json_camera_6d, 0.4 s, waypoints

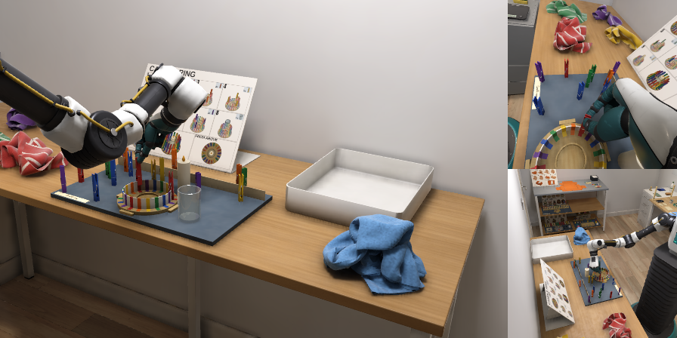R -293 -30 1368, -37 92 13, -51 -32 80, 0, tips 16 39 123, 16 55 125, 7 45 63, -10 43 55, -22 42 51. Base. Camera 586, 3 -93 -36
{"arm": {"position": [-0.293, -0.030, 1.368], "rotation": [-0.775, -0.230, -0.589, -0.511, -0.320, 0.797], "gripper": 0.000, "thumb": [0.016, 0.039, 0.123], "index": [0.016, 0.055, 0.125], "middle": [0.007, 0.045, 0.063], "ring": [-0.010, 0.043, 0.055], "little": [-0.022, 0.042, 0.051]}, "base": [0.000, 0.000, 0.000]}

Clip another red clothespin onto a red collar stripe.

{"arm": {"position": [-0.293, -0.011, 1.375], "rotation": [-0.775, -0.226, -0.590, -0.512, -0.322, 0.796], "gripper": 0.000, "thumb": [0.018, 0.050, 0.119], "index": [0.019, 0.042, 0.120], "middle": [0.007, 0.045, 0.063], "ring": [-0.010, 0.044, 0.055], "little": [-0.022, 0.042, 0.051]}, "base": [0.000, 0.000, 0.001]}
